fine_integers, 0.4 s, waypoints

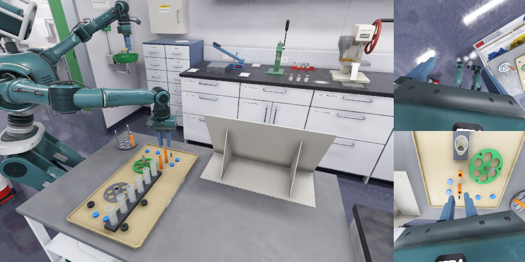R 549 -437 105, 0 0 -100, -87 49 0, 22. L 531 233 405, 0 0 -100, 0 -100 0, 110. Base. Camera 388 -1202 592, 33 81 -49, 92 -38 -2
54910,-43672,10506,-15881,27077,15,2229,53052,23306,40463,31414,25,2,11000,0,0,0

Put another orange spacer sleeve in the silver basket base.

54778,-43613,5827,-15925,27150,-11,2229,53049,23305,40462,31414,24,1,11000,9,11,0
